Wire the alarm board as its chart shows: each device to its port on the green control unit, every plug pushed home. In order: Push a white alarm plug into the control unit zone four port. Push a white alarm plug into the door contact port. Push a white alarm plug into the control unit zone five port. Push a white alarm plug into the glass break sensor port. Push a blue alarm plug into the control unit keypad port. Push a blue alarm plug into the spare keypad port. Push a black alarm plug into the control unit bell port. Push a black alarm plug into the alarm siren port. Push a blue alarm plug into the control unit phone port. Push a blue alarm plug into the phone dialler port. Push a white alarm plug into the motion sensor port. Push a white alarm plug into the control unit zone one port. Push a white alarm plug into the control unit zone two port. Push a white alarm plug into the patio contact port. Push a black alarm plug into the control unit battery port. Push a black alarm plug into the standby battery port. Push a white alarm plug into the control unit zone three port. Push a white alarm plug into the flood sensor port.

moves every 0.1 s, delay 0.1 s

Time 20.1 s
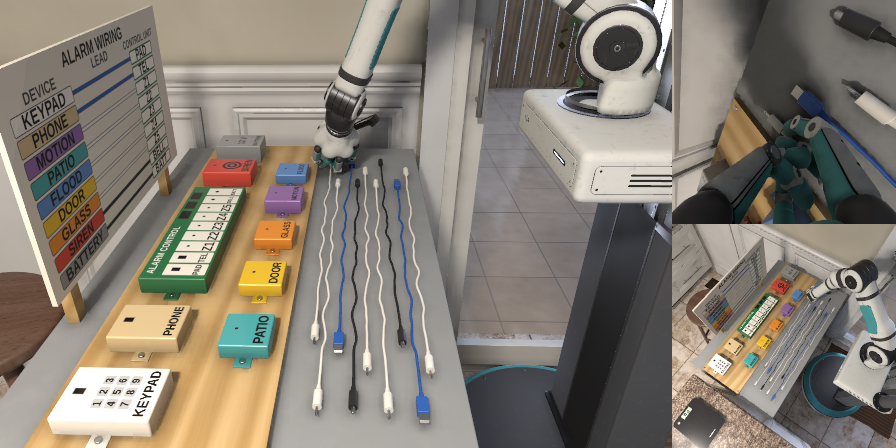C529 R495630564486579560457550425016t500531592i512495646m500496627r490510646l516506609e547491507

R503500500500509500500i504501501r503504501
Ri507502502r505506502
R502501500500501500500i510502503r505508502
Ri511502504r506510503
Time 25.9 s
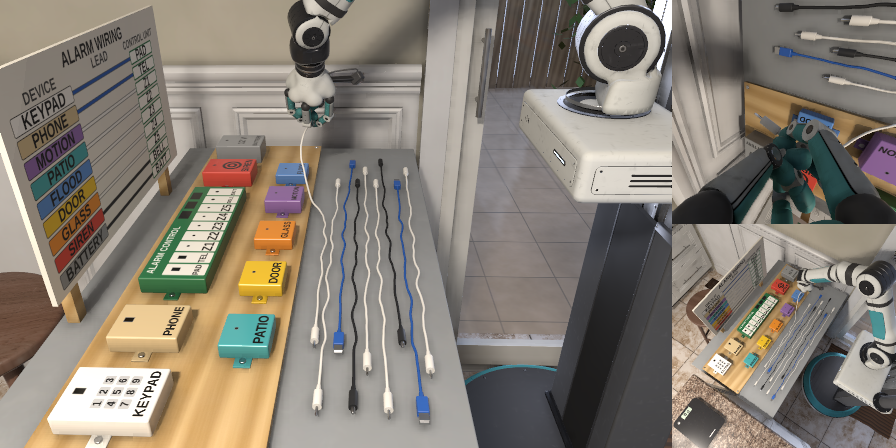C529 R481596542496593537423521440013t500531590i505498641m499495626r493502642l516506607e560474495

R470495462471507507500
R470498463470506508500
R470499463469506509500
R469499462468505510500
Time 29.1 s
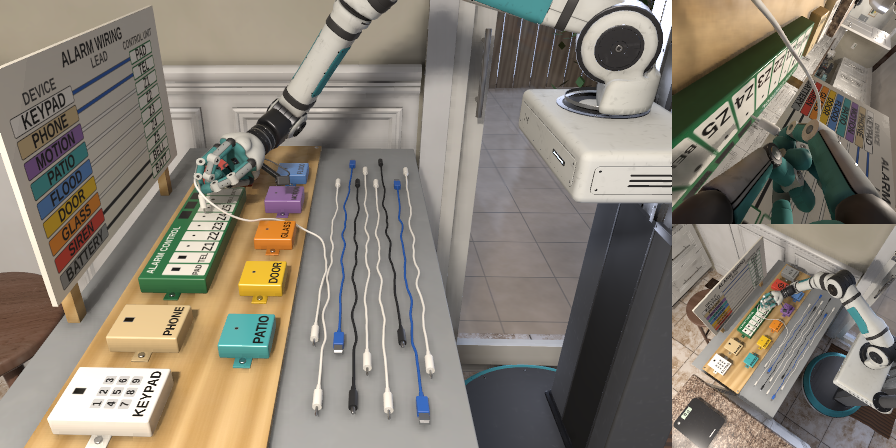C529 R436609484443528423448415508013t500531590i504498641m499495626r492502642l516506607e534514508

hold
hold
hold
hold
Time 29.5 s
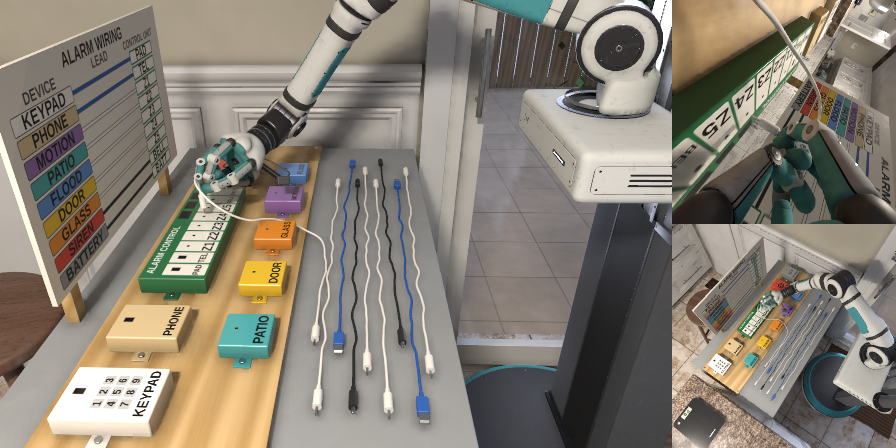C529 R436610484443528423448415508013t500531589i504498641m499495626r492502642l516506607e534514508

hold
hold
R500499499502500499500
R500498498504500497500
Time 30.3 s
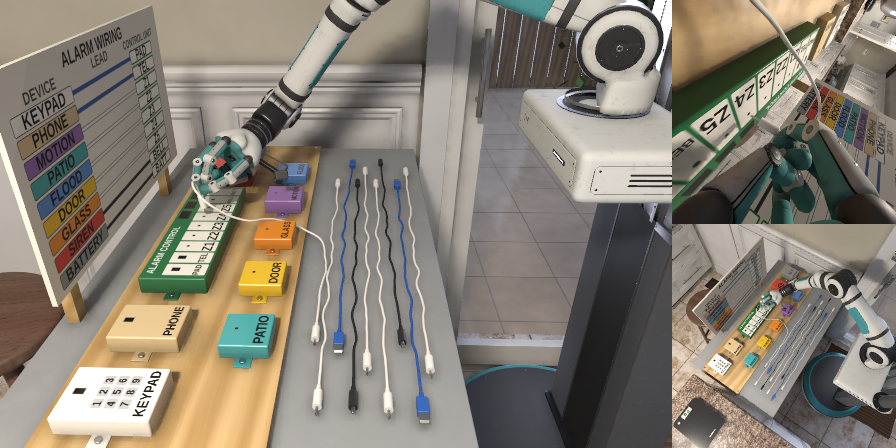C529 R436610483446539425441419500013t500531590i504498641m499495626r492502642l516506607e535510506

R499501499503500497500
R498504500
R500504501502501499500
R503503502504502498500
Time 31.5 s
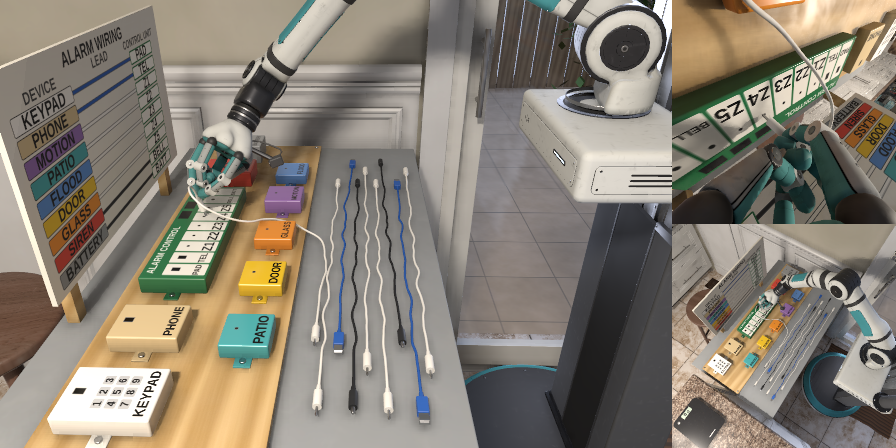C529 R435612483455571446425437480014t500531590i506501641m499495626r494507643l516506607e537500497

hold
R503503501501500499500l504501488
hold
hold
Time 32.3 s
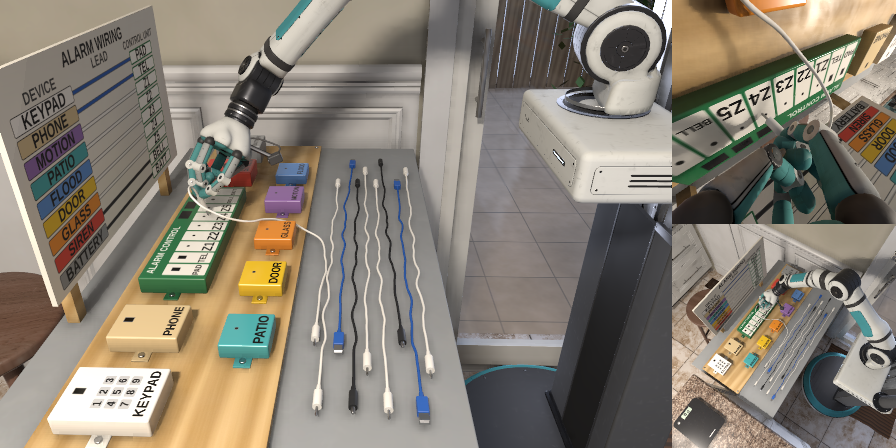C529 R436612483456573448424439479014t500531589i505499641m499494626r493504643l516506607e538499497

R503496503485497507500
R502497503484498509500
R502498502484498510500
R502498502485499511500
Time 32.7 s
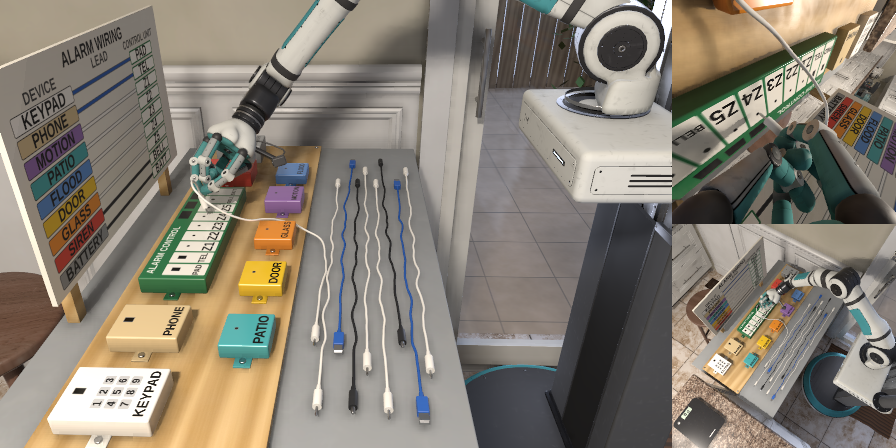C529 R436610483451556433431428490014t500531590i505498641m499494626r492503643l516506607e537504502

R502498501488500510500
R502498501492500508500
R502498501495500505500
hold
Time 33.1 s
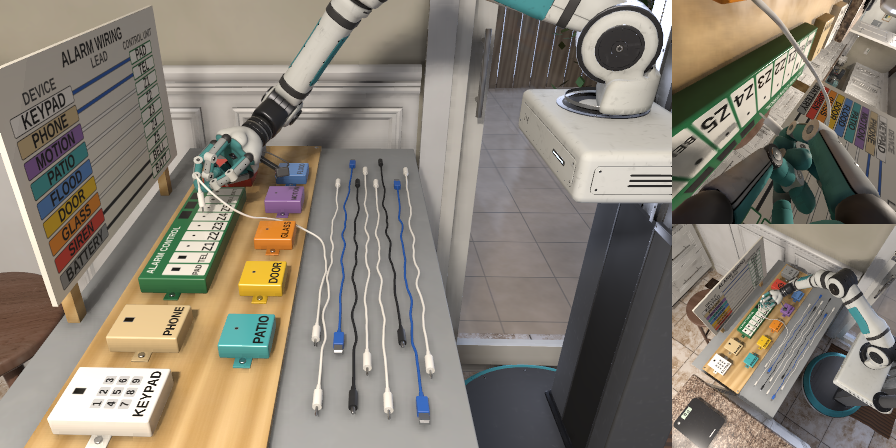C529 R436609483446537424442419502014t500531589i505498641m499494626r492503642l516506607e535510507

hold
hold
hold
hold
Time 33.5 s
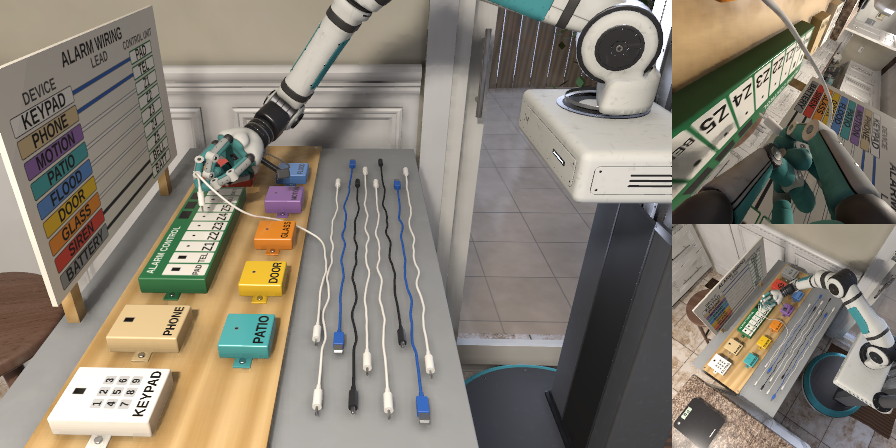C529 R437609484445534424443418504014t500531590i505498641m499494626r492503642l516506607e535511507

hold
hold
hold
R501499500502500499500
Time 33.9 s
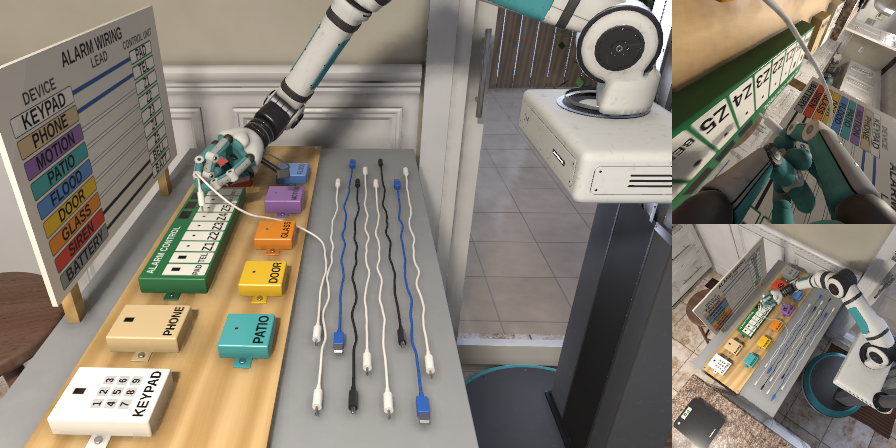C529 R437609484445534424443418504014t500531589i505498641m499494626r492503642l516506607e535511507

R501499500506500497500
R501499499509501495500
R501498499511501495500
R502499499511501496500
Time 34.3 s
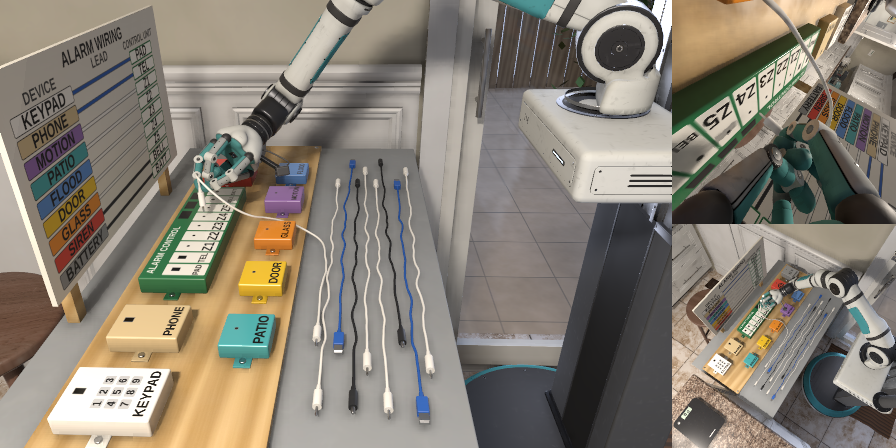C529 R436609484446542427440420498014t500531590i505498641m499494626r492503642l516506607e536508506

R501499500509501497500
R501499500505501498500
R501499500502500499500
hold
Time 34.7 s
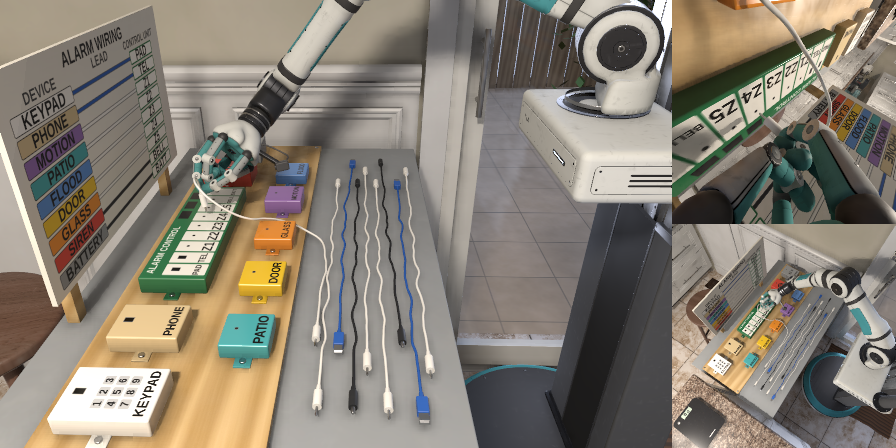C529 R437609484447554434436424489014t500531590i505498641m499494626r492503642l516506606e537502503

R501498500501500500500
R501499500
hold
hold
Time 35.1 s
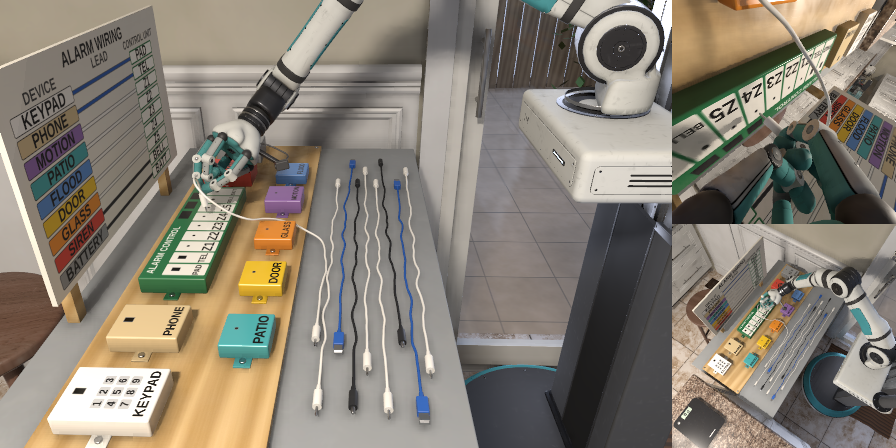C529 R437609484448555435436424488014t500531590i505498641m499494626r492503642l516506607e538502502

hold
R500500499501500498500
R499501498503500496500
R498503498
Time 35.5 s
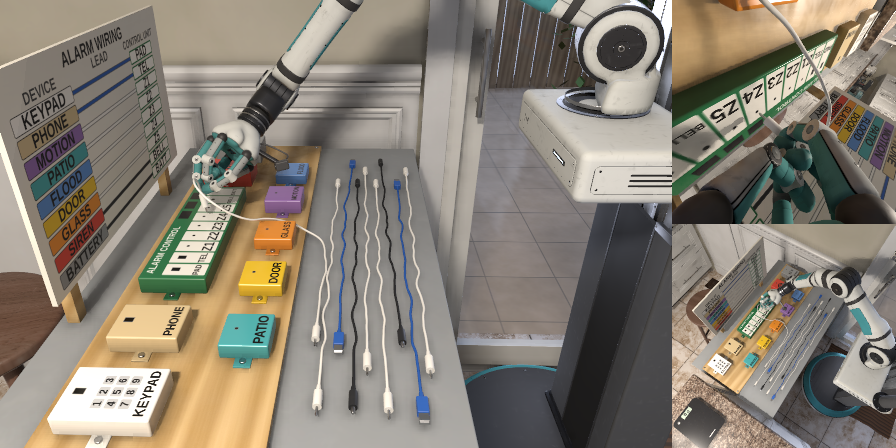C529 R436610483449557435434426487014t500531590i505498641m499494626r492503642l516506606e537502502

R498505499
R500505500501501500500
R501503501502501499500
R503503500505501496500
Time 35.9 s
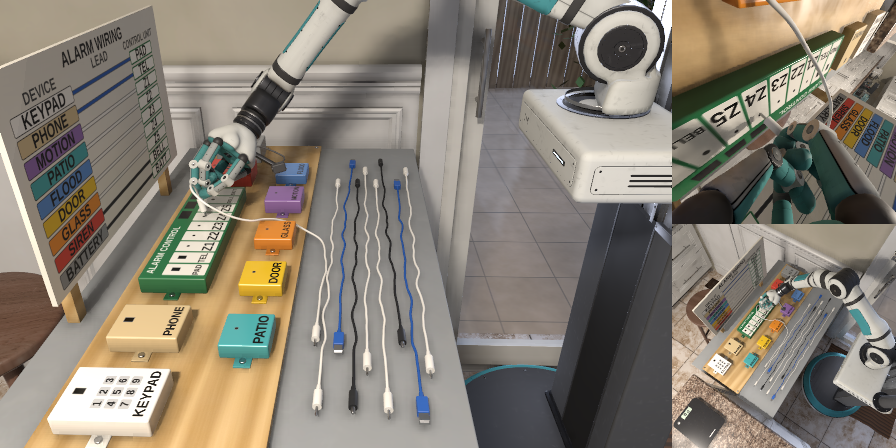C529 R435612483449559437433427486014t500531589i505499641m499494626r492504643l516506607e537503501

R503504499509501494500
R503504499511502493500
R503504499511502493500
R502504499507501495500
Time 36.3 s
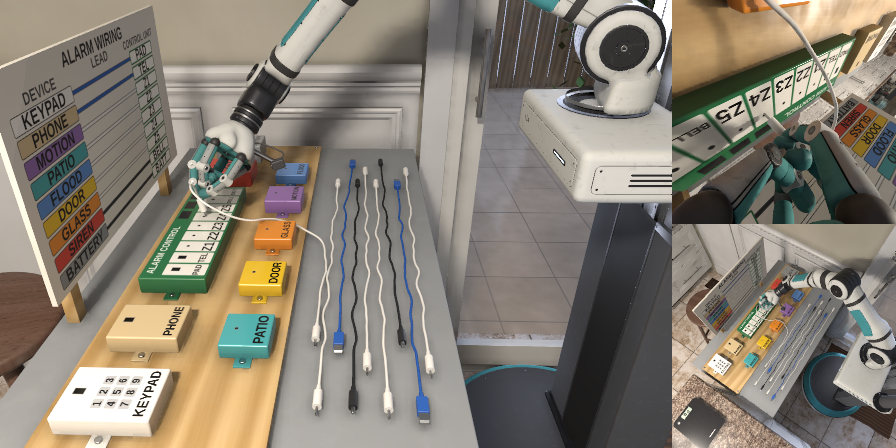C529 R436612483453569445428434480015t500531590i506502641m499494626r494506643l516506606e538500498

hold
R503505501
hold
R504504500
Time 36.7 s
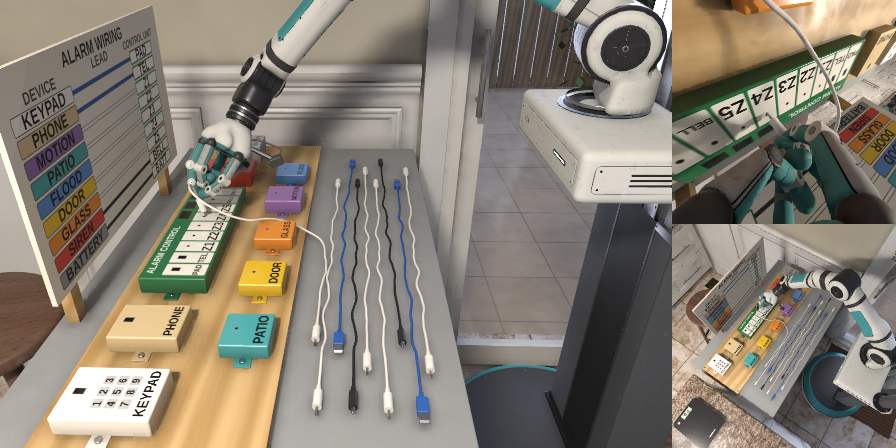C529 R435612483454573449425438477015t500531589i506502641m499494626r494507643l516506607e538498497

R504501500
R503498500499500500500
R503496501493499503500
R504494502488498507500
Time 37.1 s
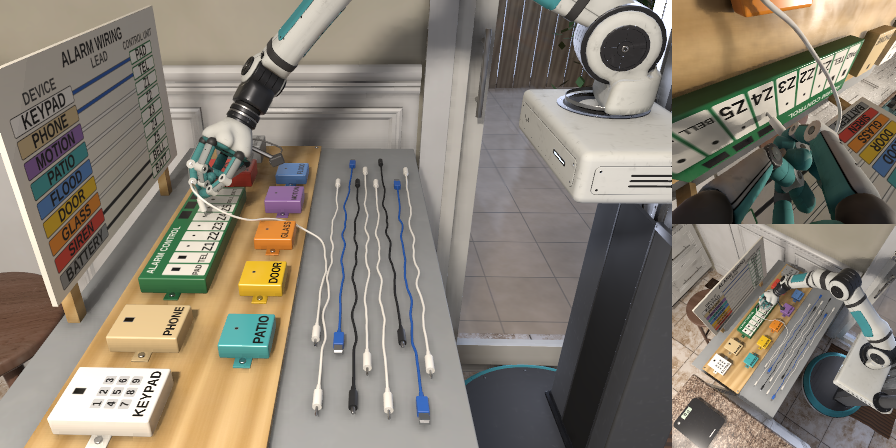C529 R436612483454573449425437477015t500531590i505500641m499494626r493505643l516506607e538498497

R503493503488498508500
R503495502490498507500
R502496501494499504500
R501498501497500502500
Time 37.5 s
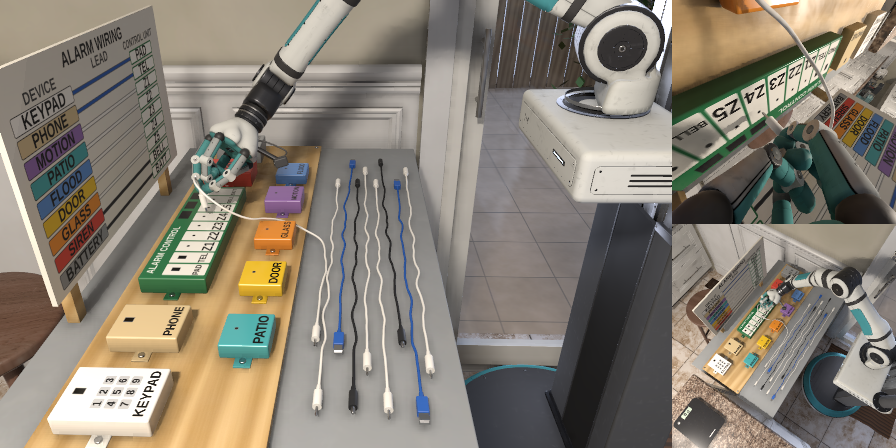C529 R437609483450559437433427486014t500531589i505498640m499494626r492503643l516506607e538501501

R501499500
hold
hold
hold
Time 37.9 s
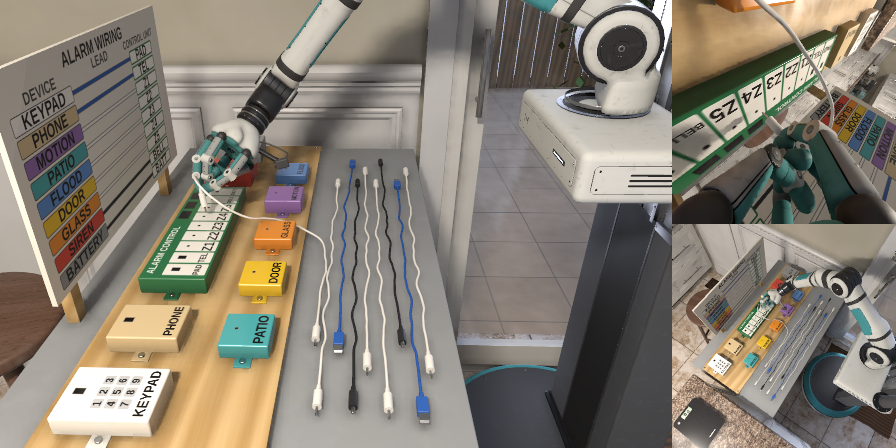C529 R437609483449556435434426488015t500531590i505498640m499494626r492503643l516506606e538501502

R501501500504500500500
R500503499508500499500
R499504499506500499500
R498505499
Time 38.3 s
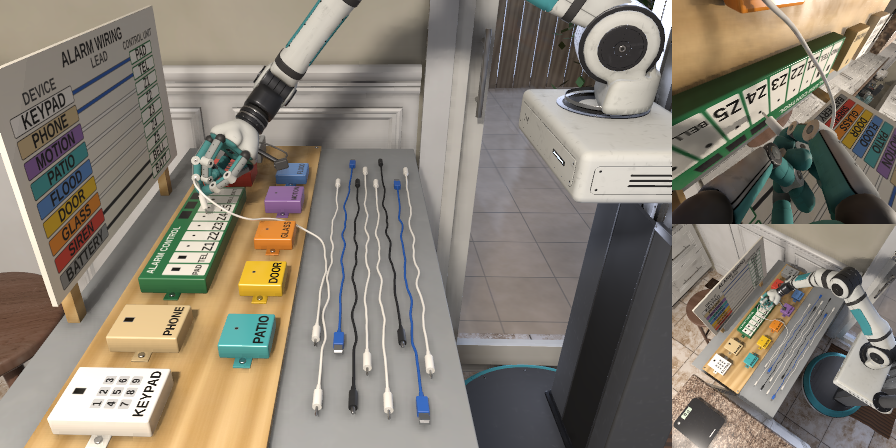C529 R436610483449561439433427483015t500531590i505498640m499494626r492503643l516506606e538500501

R499505500
R501503500501500500500
R503504500504501498500
R503505500508501495500
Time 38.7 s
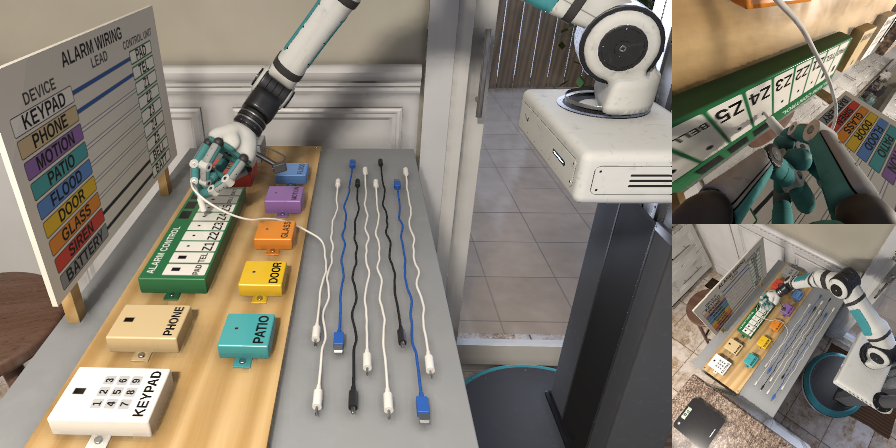C529 R436612483449562441433428482015t500531589i505500640m499494626r492504643l516506606e537501500

R502505499509501493500
R502505499509502493500
hold
hold
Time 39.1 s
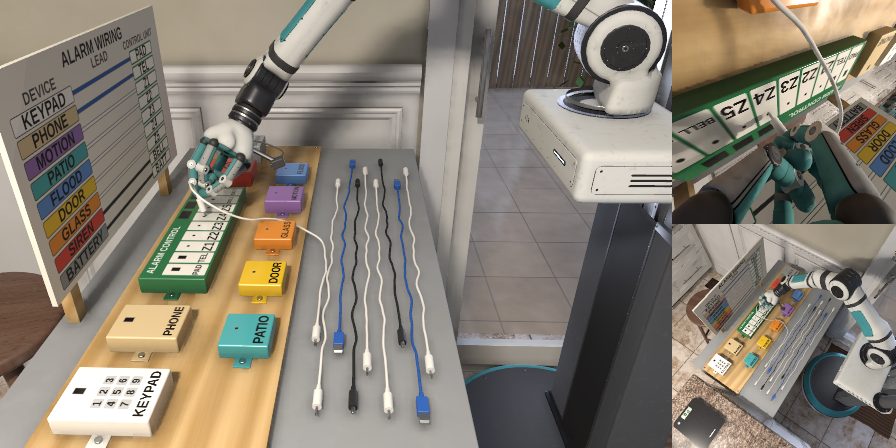C529 R436612483453573450427436475015t500531590i506503640m499494626r493507644l516506606e538498497

R503505500501500499500l504501488
hold
R503505500
R503503500
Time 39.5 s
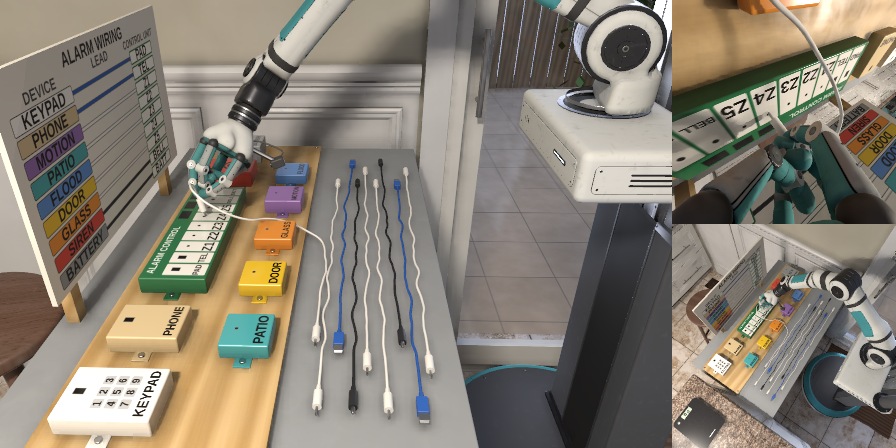C529 R436612483453573450427436475015t500531589i506503640m499494626r493507644l516506606e538498496

R503500500500500500500
R502498501496499502500
R502497502491498504500
R501497502491498505500
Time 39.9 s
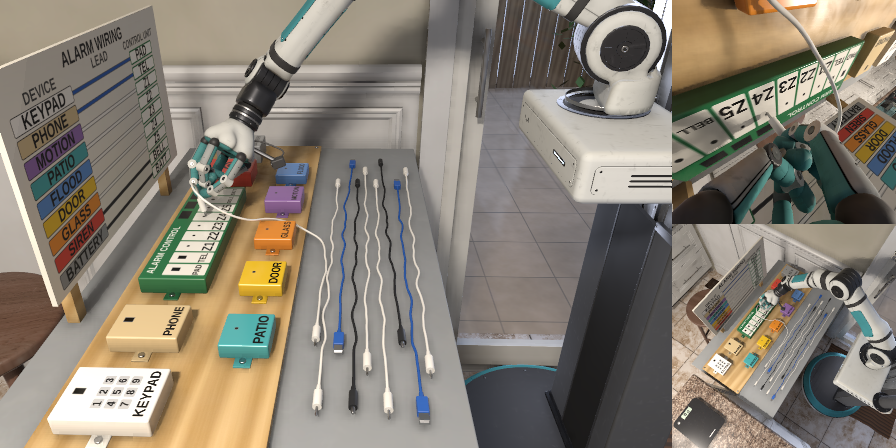C529 R436612483452568445430433478015t500531590i505499640m499494626r492503643l516506606e538499498

R500496501493499505500
R501497501495499503500
R501498501
hold
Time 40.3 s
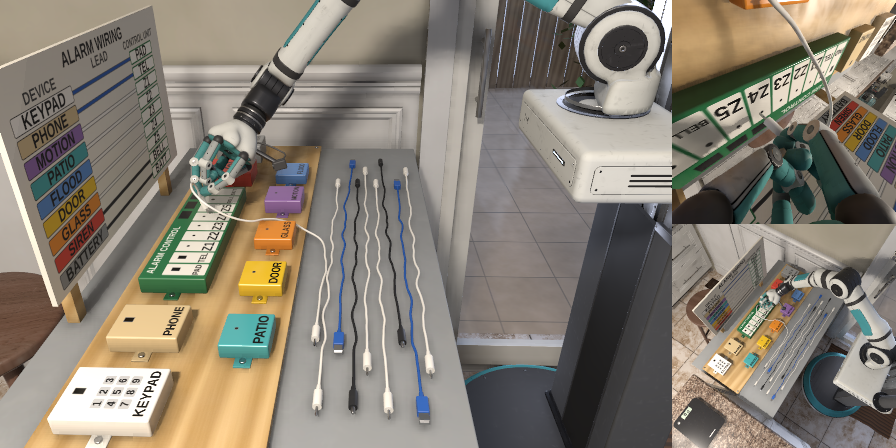C529 R436611484450562440433428482015t500531589i505499640m499494626r492503643l516506606e538500500

hold
hold
R501500498501500504500
R501500496502500507500
R501500496502500507500
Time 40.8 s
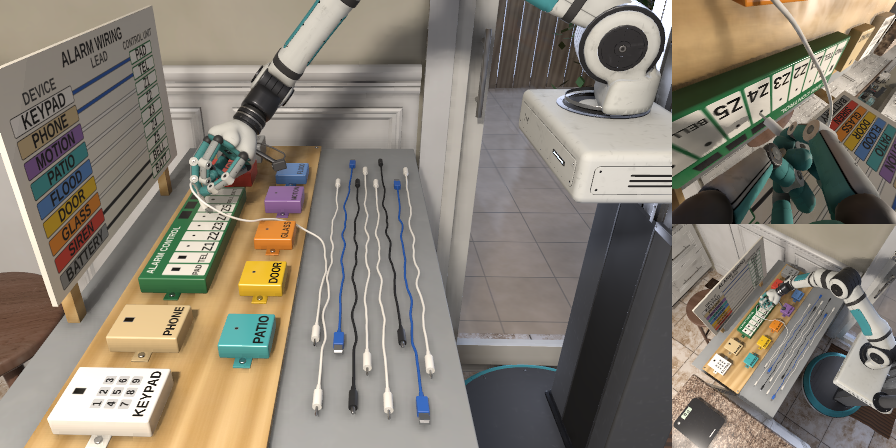C529 R436611483448561440436426481015t500531590i505499640m499494626r492503643l516505606e538500500

R501500497503500507500
R501500498
R501500499501500502500
hold
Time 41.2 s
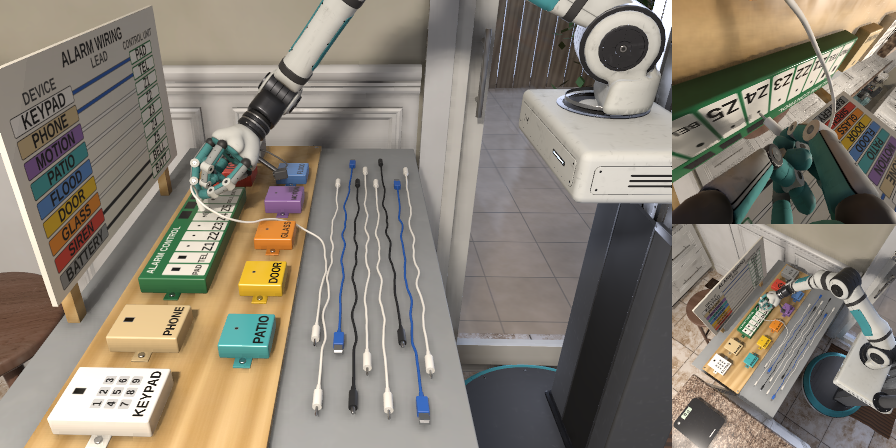C529 R436611482443558442442422478015t500531589i505499640m499494626r492503643l516506606e538500499

hold
hold
R502501500
R502502500
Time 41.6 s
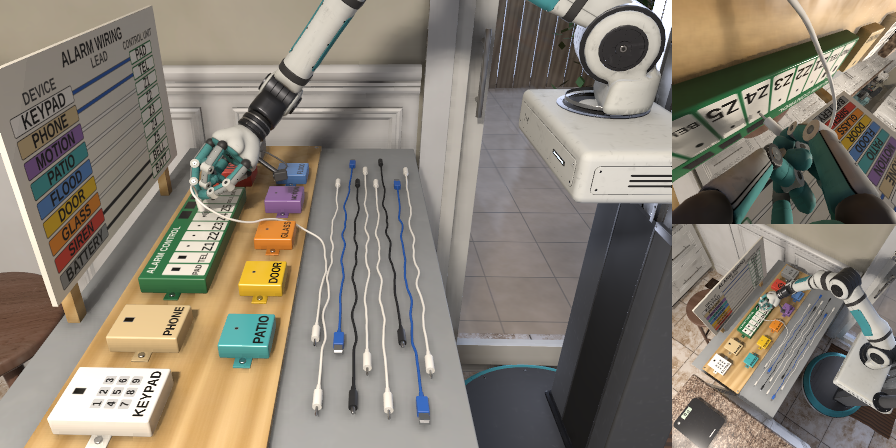C529 R435611481443558442442421478015t500531590i505499640m499494626r492503643l516506606e538500499

R503502502502502499500
R503502503504503498500
R504503502505504496500
R504504501506504495500
